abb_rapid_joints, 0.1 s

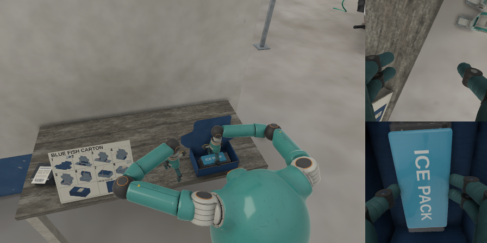R joints 80 35 -71 89 75 -85 75, 470 -49 54, 1 0 -100, 100 -8 1, 65, tips 0 -44 145, 12 38 147, -12 38 146. L joints 70 74 -57 124 86 -88 80, 385 244 143, 1 0 -100, -96 -27 -1, 87, tips 0 53 146, 12 -51 146, -12 -51 147. Torso joints 472. Base. Camera -324 462 1236, 68 -26 -69, -34 -94 2
T_ROB_R: MoveAbsJ [80.4,34.6,-71.4,89.2,75.5,-85.4,74.7], vmax, fine, tool0;
T_ROB_R: g_MoveTo 65.0;
T_ROB_R: Set_thumb [0.0,-44.0,145.4];
T_ROB_R: Set_index [11.5,38.1,146.5];
T_ROB_R: Set_middle [-11.5,38.2,146.5];
T_ROB_L: MoveAbsJ [69.8,74.4,-57.1,123.6,86.5,-88.4,80.3], vmax, fine, tool0;
T_ROB_L: g_MoveTo 86.7;
T_ROB_L: Set_thumb [0.0,52.7,145.6];
T_ROB_L: Set_index [11.5,-51.1,146.4];
T_ROB_L: Set_middle [-11.5,-51.1,146.7];
Set_torso [471.7];
Set_base [0.0,0.0,0.0];

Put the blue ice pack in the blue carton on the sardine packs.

T_ROB_R: MoveAbsJ [80.3,34.5,-71.5,89.0,75.5,-85.3,74.6], vmax, fine, tool0;
T_ROB_R: g_MoveTo 50.8;
T_ROB_R: Set_thumb [0.0,-41.0,145.4];
T_ROB_R: Set_index [11.5,36.1,146.5];
T_ROB_R: Set_middle [-11.5,36.2,146.5];
T_ROB_L: MoveAbsJ [69.9,74.4,-57.0,123.6,86.5,-88.4,80.3], vmax, fine, tool0;
T_ROB_L: g_MoveTo 95.6;
T_ROB_L: Set_thumb [0.0,58.7,145.6];
T_ROB_L: Set_index [11.5,-57.1,146.4];
T_ROB_L: Set_middle [-11.5,-57.1,146.7];
Set_base [0.0,-0.2,0.0];
